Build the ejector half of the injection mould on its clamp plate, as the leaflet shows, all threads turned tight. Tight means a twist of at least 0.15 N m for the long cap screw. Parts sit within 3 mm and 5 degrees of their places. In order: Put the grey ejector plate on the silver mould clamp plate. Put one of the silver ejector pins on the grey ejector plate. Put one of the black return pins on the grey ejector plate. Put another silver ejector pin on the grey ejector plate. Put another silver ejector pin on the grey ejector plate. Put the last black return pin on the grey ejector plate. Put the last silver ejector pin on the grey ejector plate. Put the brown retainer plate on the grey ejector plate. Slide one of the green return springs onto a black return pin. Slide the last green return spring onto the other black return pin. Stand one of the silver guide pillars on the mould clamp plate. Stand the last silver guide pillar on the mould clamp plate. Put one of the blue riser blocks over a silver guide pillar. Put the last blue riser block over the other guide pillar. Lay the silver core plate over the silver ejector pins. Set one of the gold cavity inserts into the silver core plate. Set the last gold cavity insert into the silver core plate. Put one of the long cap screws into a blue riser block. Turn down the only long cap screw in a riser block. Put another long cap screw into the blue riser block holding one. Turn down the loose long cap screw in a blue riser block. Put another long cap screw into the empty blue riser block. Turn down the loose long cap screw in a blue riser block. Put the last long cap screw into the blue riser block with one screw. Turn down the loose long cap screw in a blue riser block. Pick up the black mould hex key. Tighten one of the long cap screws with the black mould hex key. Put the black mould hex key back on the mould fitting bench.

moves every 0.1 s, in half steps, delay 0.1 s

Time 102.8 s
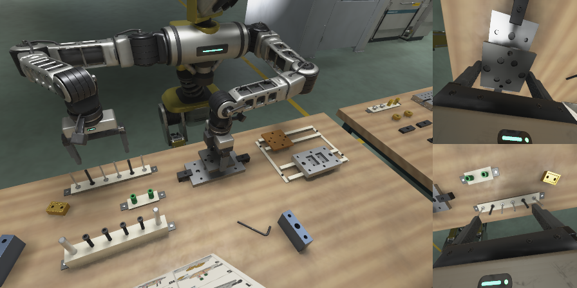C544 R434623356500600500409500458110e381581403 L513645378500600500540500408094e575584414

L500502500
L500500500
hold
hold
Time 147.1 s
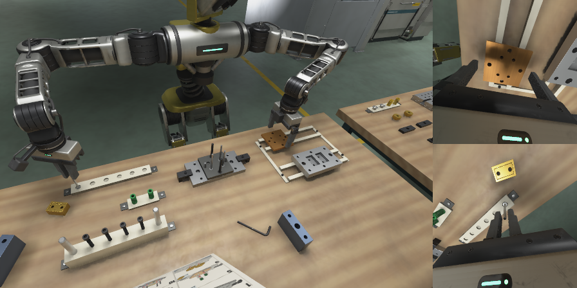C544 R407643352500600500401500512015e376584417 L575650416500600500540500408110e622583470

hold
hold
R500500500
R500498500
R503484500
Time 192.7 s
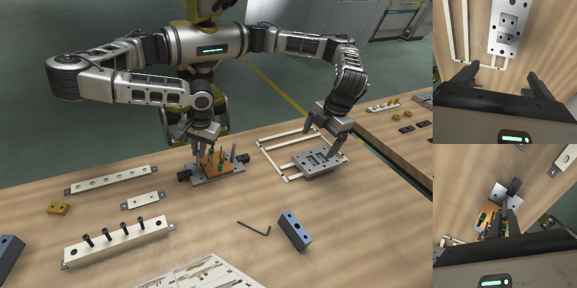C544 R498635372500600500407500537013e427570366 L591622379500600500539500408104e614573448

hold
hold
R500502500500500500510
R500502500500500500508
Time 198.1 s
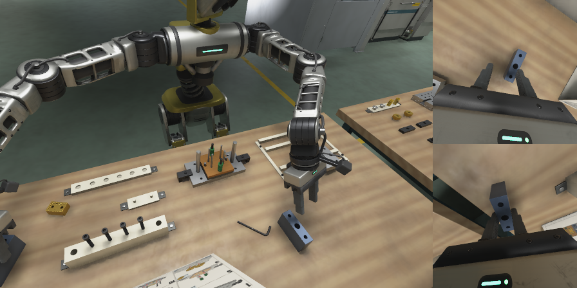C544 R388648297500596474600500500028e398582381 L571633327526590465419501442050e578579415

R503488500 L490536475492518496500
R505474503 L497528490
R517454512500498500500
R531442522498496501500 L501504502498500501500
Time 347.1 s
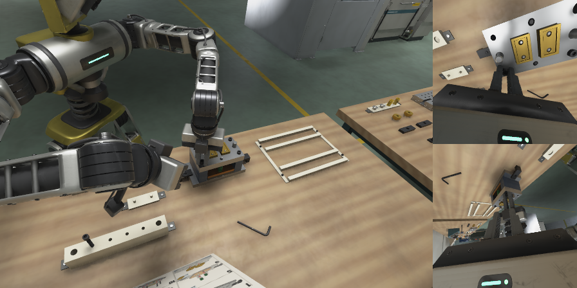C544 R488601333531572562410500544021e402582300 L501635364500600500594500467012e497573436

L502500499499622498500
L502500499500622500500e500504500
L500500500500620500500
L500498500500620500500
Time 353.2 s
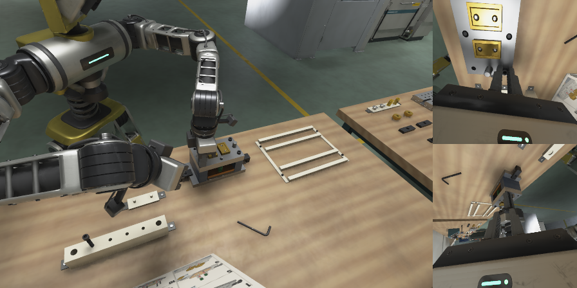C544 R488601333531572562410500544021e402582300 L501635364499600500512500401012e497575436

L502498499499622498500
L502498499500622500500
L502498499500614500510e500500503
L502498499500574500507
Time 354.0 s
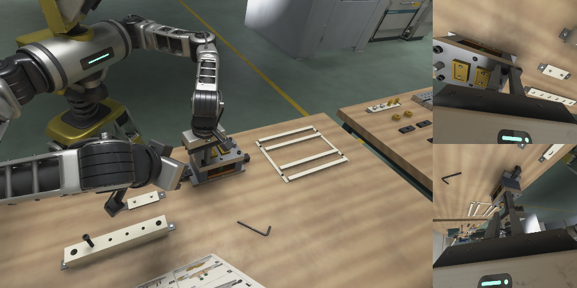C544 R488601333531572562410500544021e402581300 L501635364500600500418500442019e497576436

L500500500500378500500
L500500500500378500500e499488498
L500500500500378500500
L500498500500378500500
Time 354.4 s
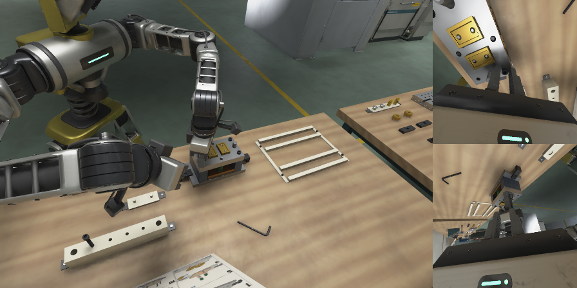C544 R488602333531572562410500544021e402582300 L501635364500600500503500400019e497574436

L499500498500378500500
L500502500500376500500e499492498
L500500500500376500500
L500498500500378500500
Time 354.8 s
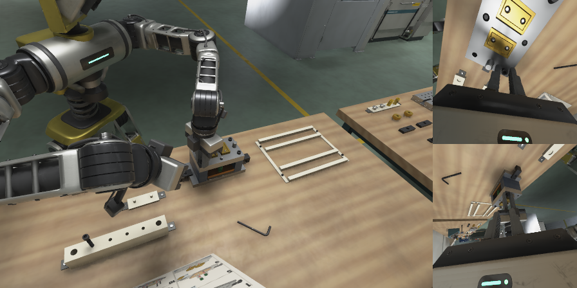C544 R488601333531572562410500544021e402581300 L501635364500600500573500432019e497574436

L500500500500378500500e497488497
L500500500500378500500
L500500500500378500500
L500500500500378500500
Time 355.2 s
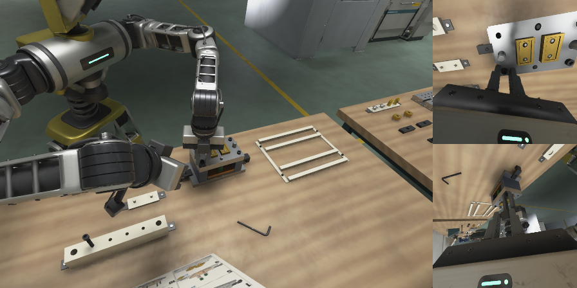C544 R488601333531572562410500544021e402581300 L501635364500600500597500526019e496572436

L500500500500376500500e496486495
L500500500500376500500
L500500500500378500500
L500500500498378501500e498490501
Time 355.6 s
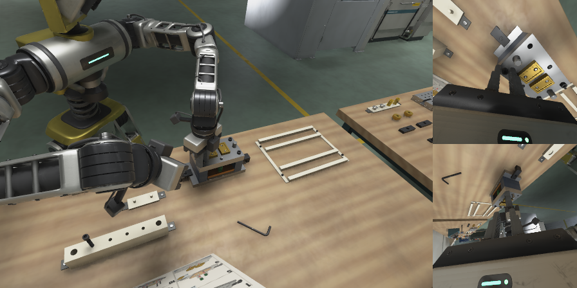C544 R488601333531572562410500544021e402581300 L501635364500600500540500592019e496570435

L500500500500378500500
L500498500500378500500
L500500500500376500500e496488498
L501500502500376500500
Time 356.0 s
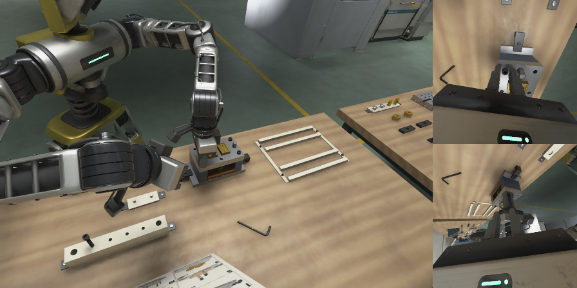C544 R488601333531572562410500544021e402581300 L501635364500600500464500593019e495568435

L500500500500386500481
L500500500500428500500e496488498
hold
L502500499499496498500
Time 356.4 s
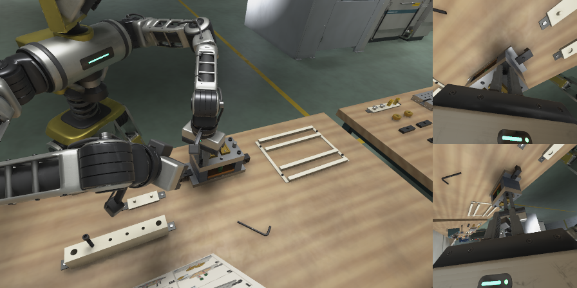C544 R488601333531572562410500544021e402581300 L501635364500600501409499541012e494565434

hold
L502500499500500500500
hold
hold
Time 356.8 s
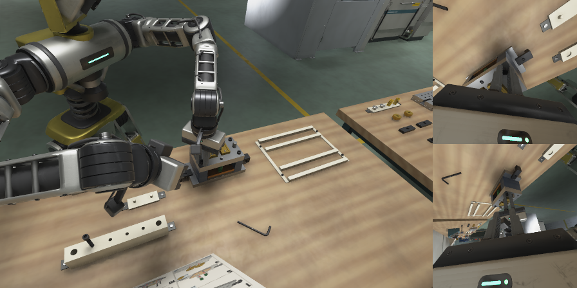C544 R488601333531572562410500544021e402581300 L501635364500600500409500541012e494565434

L502500499500550500500
L502500499500600500500
L502500499500622500500e504512505
L500500500500624500500
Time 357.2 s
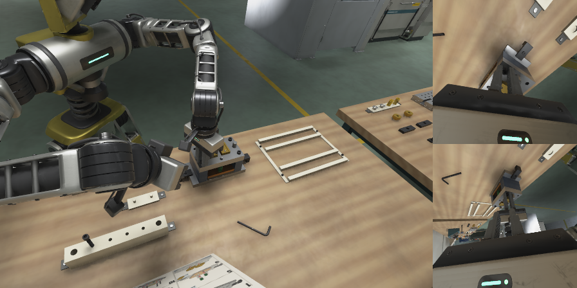C544 R488601333531572562410500544021e402581300 L501635364500600500445500583012e495567435

L500500500500624500500
L500500500500624500500e504510505
L500500500500622500500
L500500500500622500500
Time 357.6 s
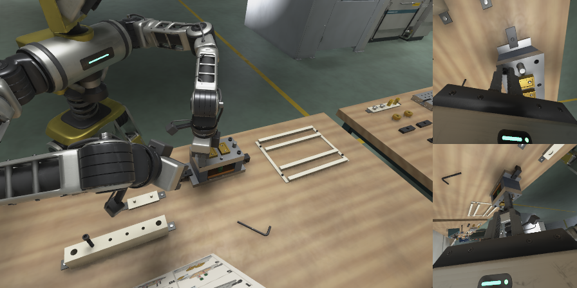C544 R488601333531572562410500544021e402581300 L501635364500600500521500598012e496569435

L500498500500622500500e503510500
L500498500500624500500
L500498500500624500500e501504502
L500498500500622500500
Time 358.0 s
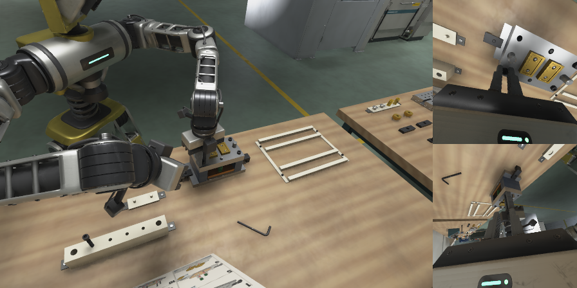C544 R488601333531572562410500544021e402582300 L501635364500600500594500534012e497572436

L500498500500622500500
L500498500500622500500e501506502
L500498500500622500500
L500498500500622500500e500502500
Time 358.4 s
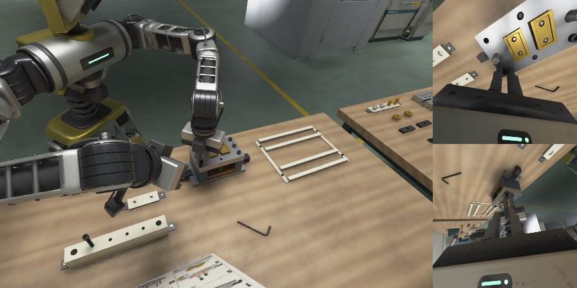C544 R488601333531572562410500544021e402581300 L501635364500600500591500458012e497573436

L500498500500624500500
L500498500500624500500
L502498499500622500500e499502498
L502498499500622500500
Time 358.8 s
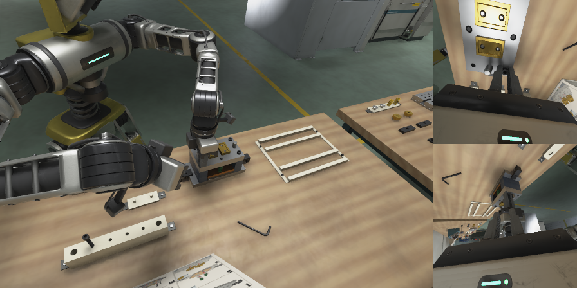C544 R488601333531572562410500544021e402581300 L501635364500600500524500403012e497575436

L502498499499624498500
L502498499499624498500e501502502
L502498499500622500500
L502498499500614500510
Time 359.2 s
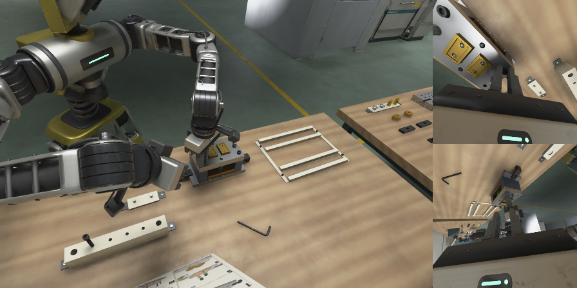C544 R488601333531572562410500544021e402582300 L501635364500600500438500421012e497576436

L500498500500572500507
L500500500500520500500
L498502501500456500500e500494500
L500500500500406500500
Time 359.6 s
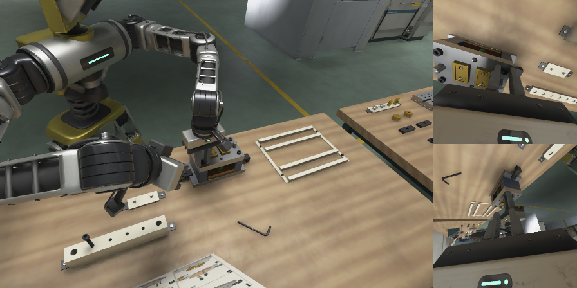C544 R488601333531572562410500544021e402581300 L501635364500600500414500449019e497577436

L500500500500382500500
L500502500500378500500e499492498
L500502500500376500500
L499498498500376500500
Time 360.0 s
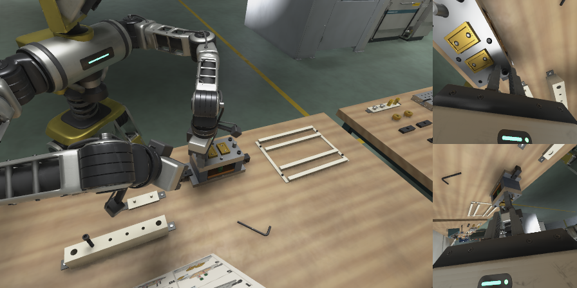C544 R488602333531572562410500544021e402582300 L501635364500600500481500402019e497575436

L500500500500378500500e499492498
L500500500500378500500
L500500500500378500500
L500500500500378500500
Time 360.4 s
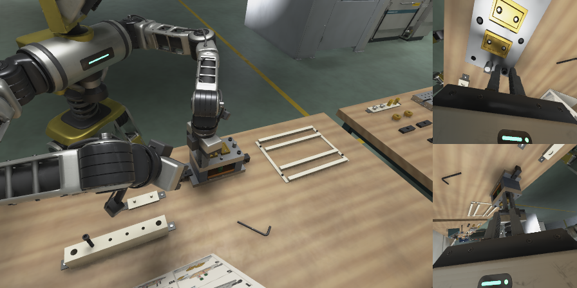C544 R488601333531572562410500544021e402582300 L501635364500600500573500432019e497574436

L500500500500376500500e498488501
L500500500500376500500
L500498500500378500500
L500500500500378500500e497490497
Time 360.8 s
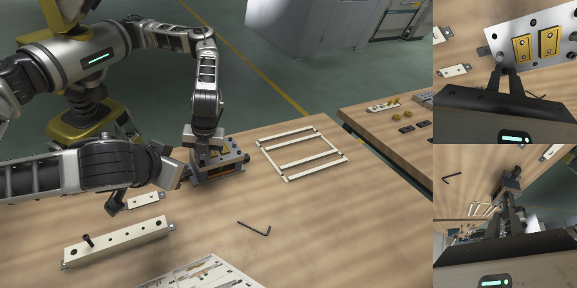C544 R488601333531572562410500544021e402581300 L501635364500600500600500504019e497572436

L500500500500378500500
L500500500500378500500
L501500502500378500500e497488500
L500500500500376500500
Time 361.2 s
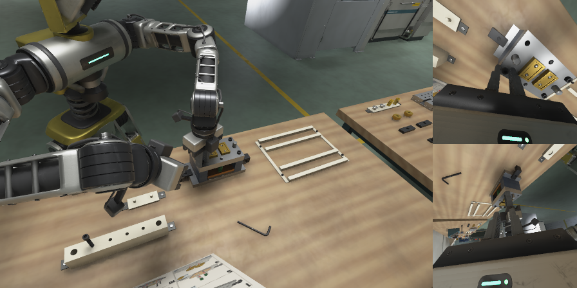C544 R488601333531572562410500544021e402581300 L501635364500600500560500580019e496571435

L500498500500376500500
L500500500500378500500e497490500
L500500500500378500500
L500500500500378500500
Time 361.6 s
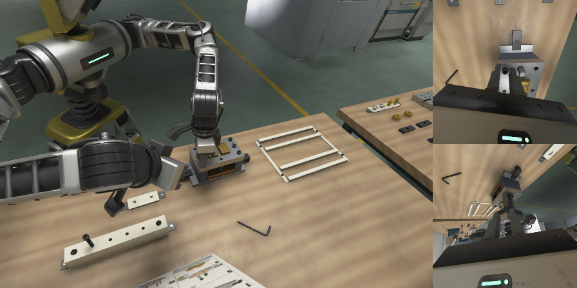C544 R488601333531572562410500544021e402581300 L501635364500600500474500597019e495569435

L500500500500378500500e496488498
L500500500499386498481
L500500500499426498500
L500500500
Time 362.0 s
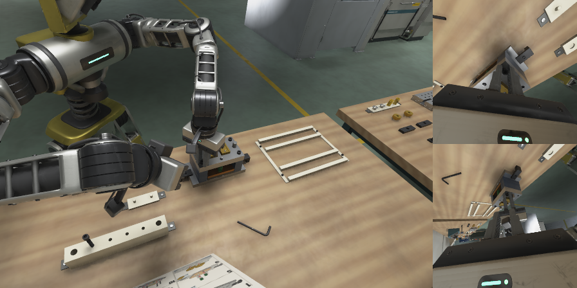C544 R488601333531572562410500544021e402581300 L501635364500600500410500543012e495566435

hold
L500500500500500500500
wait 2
L500500500500550500500e500500500
L500500500500600500500
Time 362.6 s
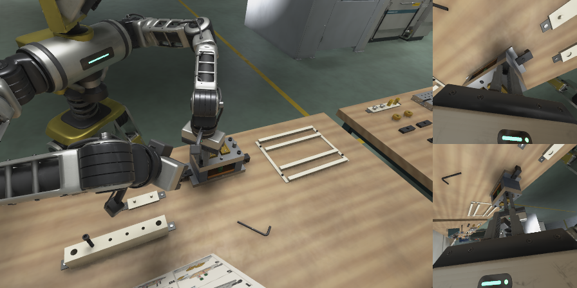C544 R488601333531572562410500544021e402581300 L501635364500600500410500544012e495566435

L500500500500622500500
L500500500500622500500e504512502
L500500500500622500500
L500500500500622500500
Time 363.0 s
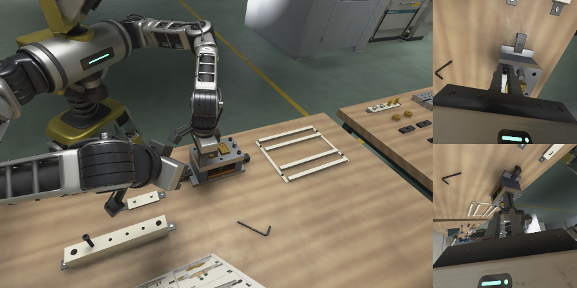C544 R488601333531572562410500544021e402582300 L501635364500600500476500597012e495568435

L500500500500624500500e503508500
L500500500500624500500
L500500500500622500500
L500500500500622500500e502508499
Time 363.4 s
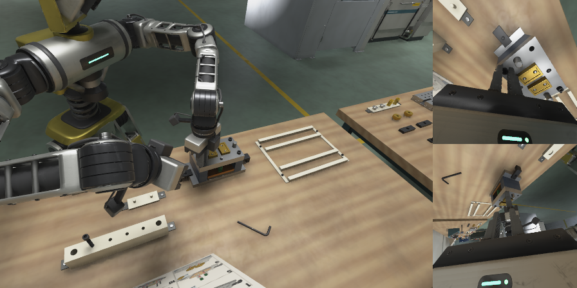C544 R488601333531572562410500544021e402581300 L501635364500600500562500579012e496570436

L500498500500622500500
L500498500500622500500
L500498500500622500500e501508502
L500498500500624500500
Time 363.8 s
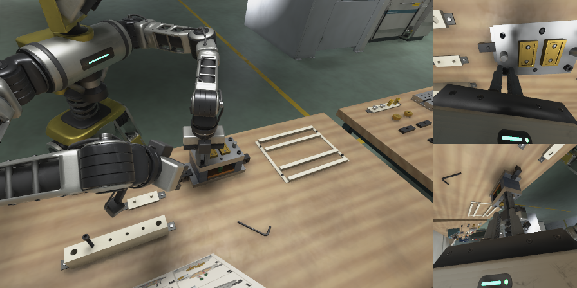C544 R488601333531572562410500544021e402582300 L501635364500600500600500490012e497573436

L500498500502624499500e499502498
L500498500500622500500
L500498500500622500500
L500498500500622500500e500502500
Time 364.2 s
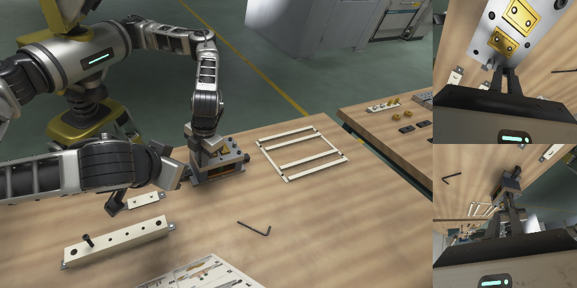C544 R488601333531572562410500544021e402582300 L501635364500600500554500416012e497575436

L500498500500622500500
L500498500500624500500
L500498500500624500500e500502500
L500498500500622500500
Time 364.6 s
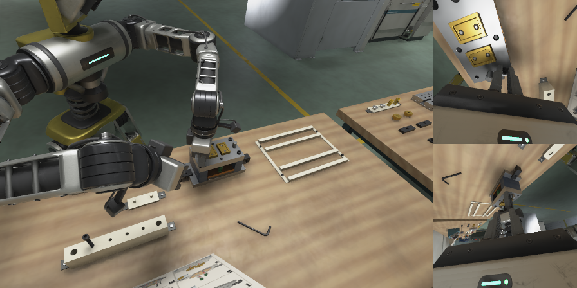C544 R488601333531572562410500544021e402582300 L501635364500600500468500405012e497576436

L500498500500622500500
L500498500500614500510e500500500
L500498500500574500507
L500498500500520500500
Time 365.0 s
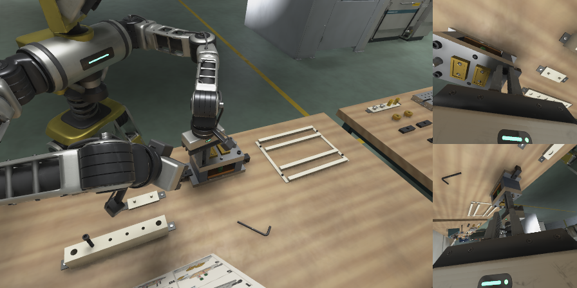C544 R488601333531572562410500544021e402581300 L501635364500600500412500453021e497576436

L500502500498454501500
L500502500498404501500
L500500500500382500500e499492498
L500500500500378500500
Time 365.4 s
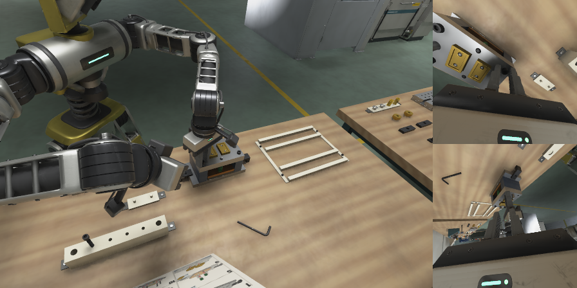C544 R488601333531572562410500544021e402581300 L501635364500600500440500420019e497576436

L500500500500378500500
L500500500500378500500
L500500500500378500500e499492498
L500500500500376500500
